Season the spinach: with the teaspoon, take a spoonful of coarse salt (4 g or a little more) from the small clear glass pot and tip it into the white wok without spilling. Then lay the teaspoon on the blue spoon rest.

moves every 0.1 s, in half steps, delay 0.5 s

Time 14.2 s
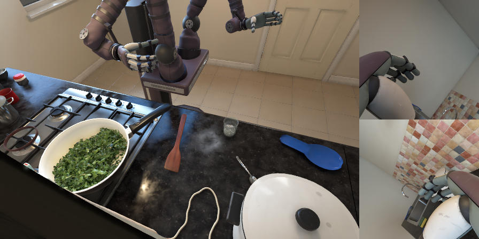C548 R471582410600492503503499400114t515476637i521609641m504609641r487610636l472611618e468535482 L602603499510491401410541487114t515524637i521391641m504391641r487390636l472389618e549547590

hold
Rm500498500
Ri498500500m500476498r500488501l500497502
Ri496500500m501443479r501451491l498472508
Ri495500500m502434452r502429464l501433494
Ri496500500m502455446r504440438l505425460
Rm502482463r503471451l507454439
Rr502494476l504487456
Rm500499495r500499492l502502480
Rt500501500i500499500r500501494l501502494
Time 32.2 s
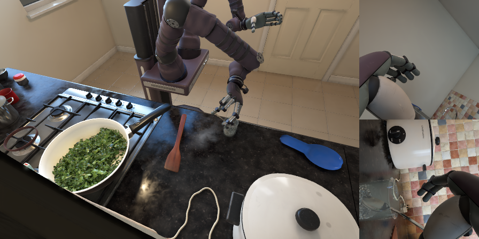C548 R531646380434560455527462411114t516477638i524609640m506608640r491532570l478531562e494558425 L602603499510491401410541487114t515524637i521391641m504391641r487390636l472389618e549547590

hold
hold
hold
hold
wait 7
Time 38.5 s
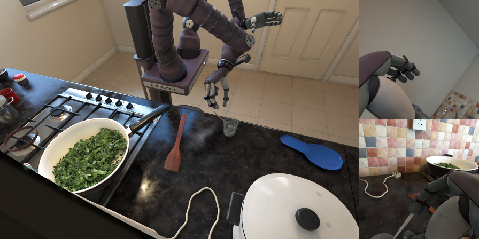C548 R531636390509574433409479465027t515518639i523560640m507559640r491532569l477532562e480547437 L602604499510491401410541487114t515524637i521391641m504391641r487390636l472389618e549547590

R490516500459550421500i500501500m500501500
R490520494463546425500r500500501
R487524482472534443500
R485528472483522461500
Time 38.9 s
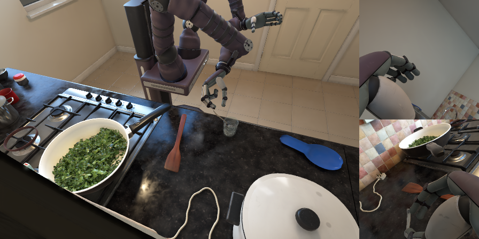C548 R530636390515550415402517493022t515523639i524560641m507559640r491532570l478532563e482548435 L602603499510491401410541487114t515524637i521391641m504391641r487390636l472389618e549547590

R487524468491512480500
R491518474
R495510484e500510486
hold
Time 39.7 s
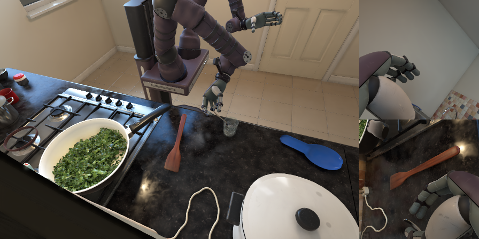C548 R526641384502520402427567512022t515523640i524561641m507561641r491532571l478532563e486552430 L602603499510491401410541487114t515524637i521391641m504391641r487390636l472389618e549547590

hold
hold
hold
hold
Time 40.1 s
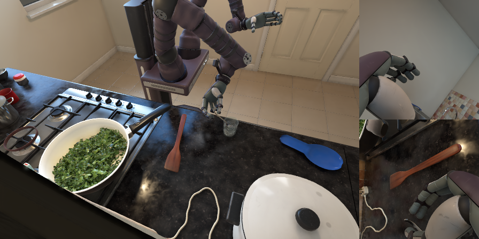C548 R526642384502520402427567512022t515523640i524561641m507561641r491532571l478532563e485552429 L602603499510491401410541487114t515524637i521391641m504391641r487390636l472389618e549547590

hold
Rt500505500i500495500m500495500
hold
Rt500505500i500495500m500495500
Rt500504500i500495500m500495500
Rt500504500i500495500m500495500
Rt500504500i500495500m500495500
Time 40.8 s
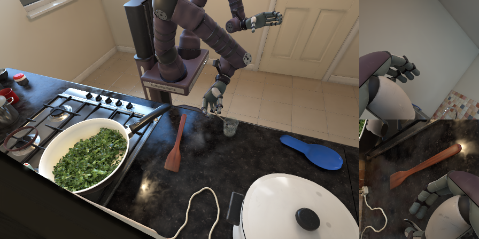C548 R526642384502520402427567512020t515524640i524560641m507560641r491532571l478532563e485552429 L602603499510491401410541487114t515524637i521391641m504391641r487390636l472389618e549547590

Rt500504500i500495500m500495500
Rt500505500i500495500m500495500
Rt500505500i500496500m500496500
Rt500504499i499498499m500498499r500500499
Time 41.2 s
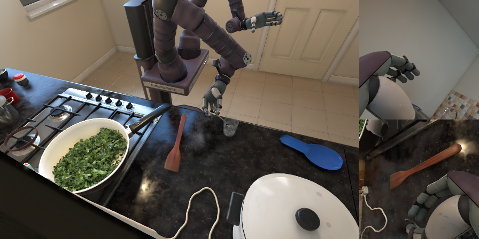C548 R526642384502520402427567512007t515530640i524553641m507553641r491532571l478532563e485552429 L602603499510491401410541487114t515524637i521391641m504391641r487390636l472389618e549547590

R500498502t501511496i498496497m499495496r500501497l500500497
Rt501518493i497492495m499491494r500500496
Rt502519493r500500496l500500497
Ri498491496m499490495r500501496l500501497
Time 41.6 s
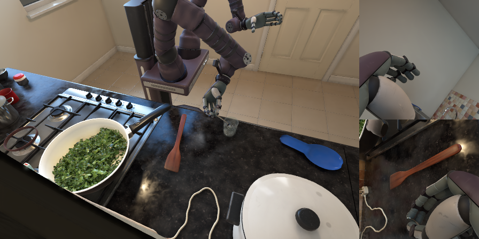C548 R526642384502520402427567512000t515534640i524548641m507548641r491532571l478532563e485552429 L602603499510491401410541487114t515524637i521391641m504391641r487390636l472389618e549547590

Rr500501496l500501497
Rr500501497l500501497
Rr500501497l500501497
hold
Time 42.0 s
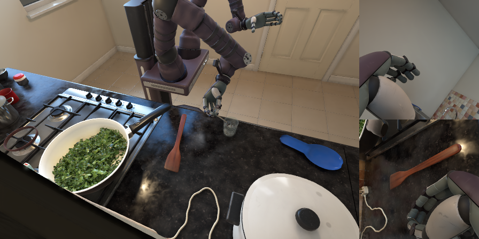C548 R526642384502520402427567512000t515536639i523547640m507548640r491532567l478532560e485552429 L602603499510491401410541487114t515524637i521391641m504391641r487390636l472389618e549547590

Rr500501497l500501497
hold
Rr500501497l500501498
hold
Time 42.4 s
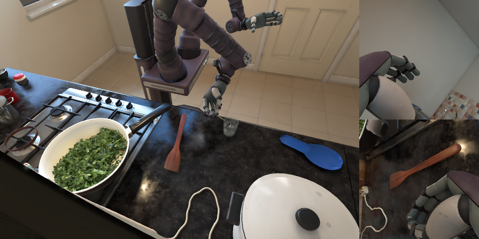C548 R526642384502520402427567512000t515536639i523547640m506547640r491534562l477533556e485552429 L602603499510491401410541487114t515524637i521391641m504391641r487390636l472389618e549547590

hold
hold
hold
hold
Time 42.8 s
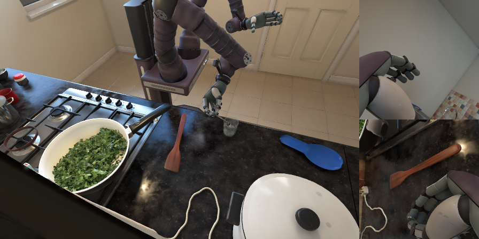C548 R526642384502520402427567512000t515536639i523547640m506547640r491535558l477535553e485552429 L602603499510491401410541487114t515524637i521391641m504391641r487390636l472389618e549547590

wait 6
R500492502500502502500
R502484502502504506500
R510470504505508516500
R516460503507514524500
R524456503509518532500
R528460503511520536500
R528470503511520536500
R526478503509518532500
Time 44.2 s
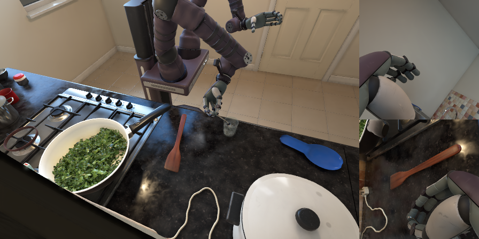C548 R527641384500520402426565513000t515536639i523547640m506547640r491536558l477535552e486552429 L602603499510491401410541487114t515524637i521391641m504391641r487390636l472389618e549547590

R518486501507514524500e546524488
R512492502505510516500e536514497
hold
R502498502500502504500
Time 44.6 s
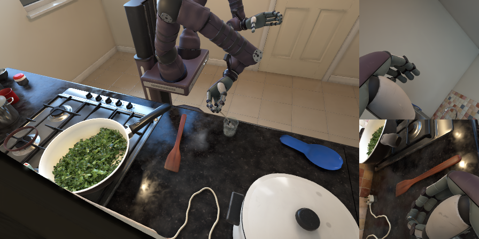C548 R530635384487525404417551524000t515536639i523547640m506547640r491536558l477535552e492556426 L602604499510491401410541487114t515524637i521391641m504391641r487390636l472389618e549547590

hold
R498498500
hold
hold
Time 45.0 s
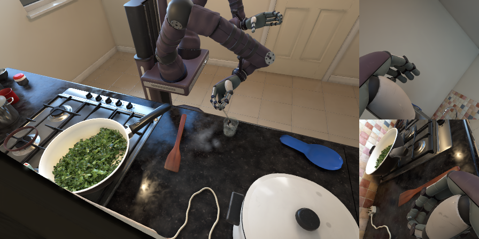C548 R532633385477526406414539533000t515536639i523547640m506547640r491536558l477535552e498559425 L602603499510491401410541487114t515524637i521391641m504391641r487390636l472389618e549547590

hold
R498498500502498504500
R496496500504494508500e504494510
R496494498506490514500
R494492498509486516500
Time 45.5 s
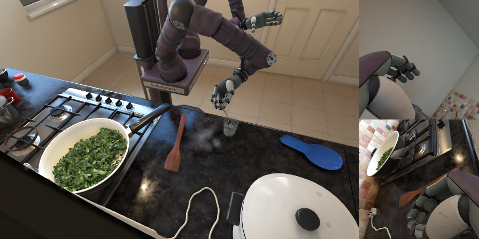C548 R533633385476526407413538533000t515536639i523547640m506547640r491536558l477535552e499559425 L602603499510491401410541487114t515524637i521391641m504391641r487390636l472389618e549547590

R496496498509488516500e506494512
R498502498506492514500t501518493r500501500l500501499
R500510500504498510500e520502509
R500516500e520504505
R500520500500500498500
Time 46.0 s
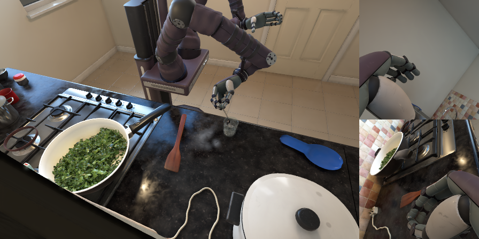C548 R532632384478528406410531530000t515536639i523547640m506547640r491536558l477535552e499558426 L602604499510491401410541487114t515524637i521391641m504391641r487390636l472389618e549547590

R500522500498500494500
R498522502496502490500
R498522502496502486500
R496522502493502482500
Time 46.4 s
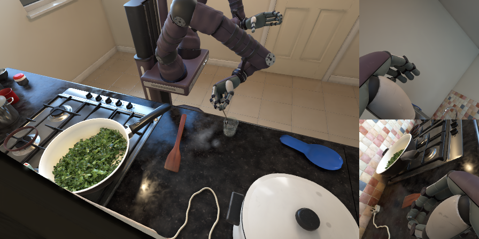C548 R533634384479529407407525528000t515536639i523547640m506547640r491536558l477536552e501558428 L602604499510491401410541487114t515524637i521391641m504391641r487390636l472389618e549547590

R494522502493500478500
R492522504491500474500
R492520504491500470500
R492518504491502468500
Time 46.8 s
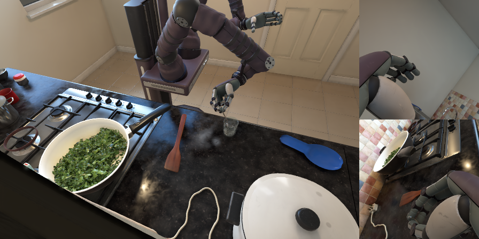C548 R533637384480528406409529528000t515536639i523547640m506547640r491536558l477536552e502559427 L602603499510491401410541487114t515524637i521391641m504391641r487390636l472389618e549547590

R494516502491502470500
R494516502491502472500
R494514502491500476500
R494510502493500480500
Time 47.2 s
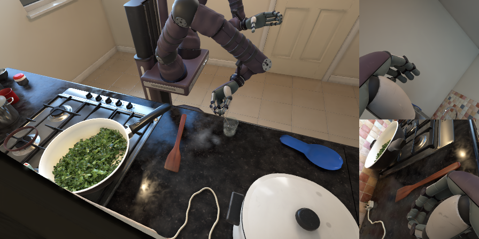C548 R532641384483526405413542527000t515536639i523547640m506547640r491536558l477536552e501558427 L602603499510491401410541487114t515524637i521391641m504391641r487390636l472389618e549547590

R494508504495500484500i498493497
R492502504495500484500
R488498504495500484500
R484496507493500480500
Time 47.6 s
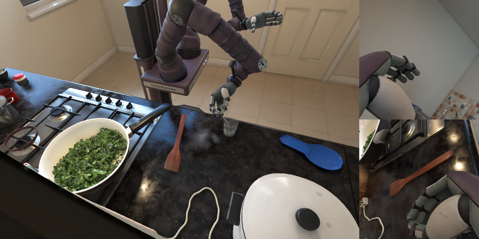C548 R532643384487524404421556525000t515536639i523547640m506548640r491536558l477536552e498557428 L602603499510491401410541487114t515524637i521391641m504391641r487390636l472389618e549547590

R482496507491500478500
R480498509491500474500
R478498509489500472500
R476500509489500470500
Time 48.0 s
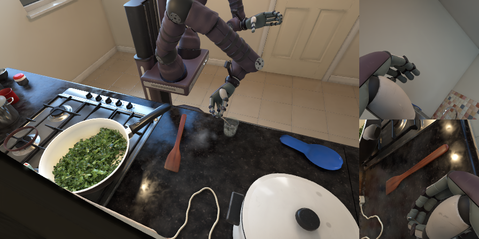C548 R531644385489522403426564523000t514536639i523547640m506548640r491536558l477536552e496555429 L602604499510491401410541487114t515524637i521391641m504391641r487390636l472389618e549547590

R476502511489500468500
R476506509489500466500
R476508509489500464500
R478512509487500464500
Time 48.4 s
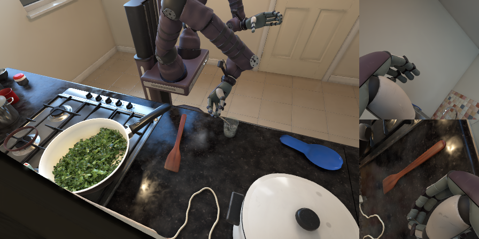C548 R528644385491519402435574520000t514536639i523547640m506548640r491536558l477536552e491552431 L602603499510491401410541487114t515524637i521391641m504391641r487390636l472389618e549547590

R480514509487500462500
R480516509487500462500
R482518509487500462500
R482520509487500462500
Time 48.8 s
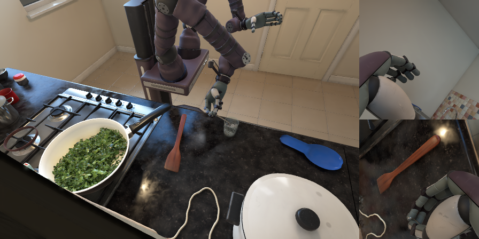C548 R525645387494514401450585515000t514536639i523547640m506548640r491536558l477536552e486549435 L602603499510491401410541487114t515524637i521391641m504391641r487390636l472389618e549547590

R482522509487500462500
R482520509489500464500
R482518509489500466500
R484512507489500470500
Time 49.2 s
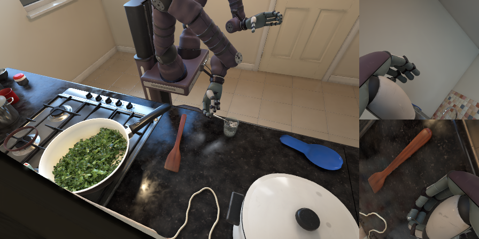C548 R522647388496507400468594508000t514536639i523547640m506548640r491536558l477536552e483547437 L602603499510491401410541487114t515524637i521391641m504391641r487390636l472389618e549547590

R486508504491500472500
R490500504493500478500
R492496502495500482500
R496492502496500488500
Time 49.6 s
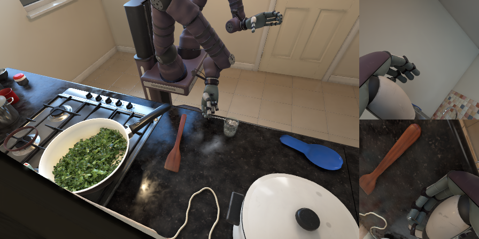C548 R520650389497501400487599501000t514536639i523547640m506548640r491536558l477536552e483547437 L602603499510491401410541487114t515524637i521391641m504391641r487390636l472389618e549547590

hold
R498494502
hold
hold
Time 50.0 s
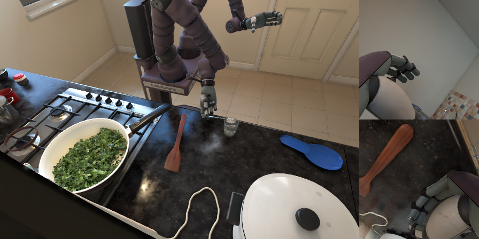C548 R518650389497497400501600497000t514536639i523547640m506548640r491536558l477536552e482547437 L602603499510491401410541487114t515524637i521391641m504391641r487390636l472389618e549547590

hold
R498494500
R500486498
R498472494500500498500
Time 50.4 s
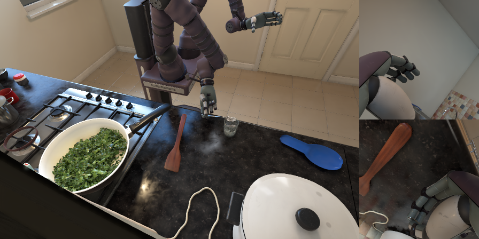C548 R518650389496496400503600495000t514536639i523547640m506548640r491536558l477536552e481546438 L602604499510491401410541487114t515524637i521391641m504391641r487390636l472389618e549547590

R498460490502500498500
R493442482502502496500
R491430476504502496500
R483416467504504496500
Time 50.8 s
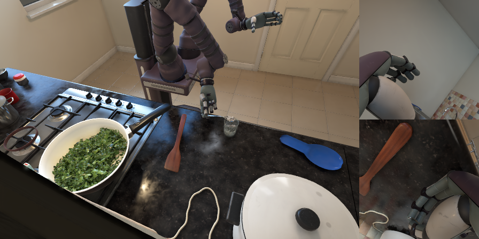C548 R518649389497496400503600495000t514536639i523547640m506548640r491536558l477536552e481546438 L602604499510491401410541487114t515524637i521391641m504391641r487390636l472389618e549547590

R473406461504506496500
R460402455502508494500
R448402452502510494500
R434408452502512496500
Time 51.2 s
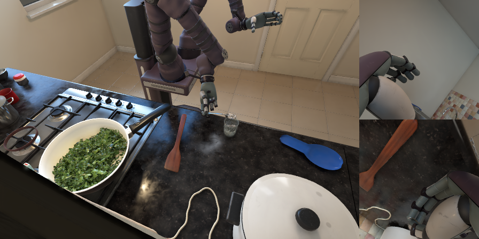C548 R517641387496497400505600497000t514536639i523547640m506548640r491536558l477536552e472542446 L602603499510491401410541487114t515524637i521391641m504391641r487390636l472389618e549547590

R424414453502512496500e439498586
R415424457500514496500
R405434461500516496500
R397444465500516498500
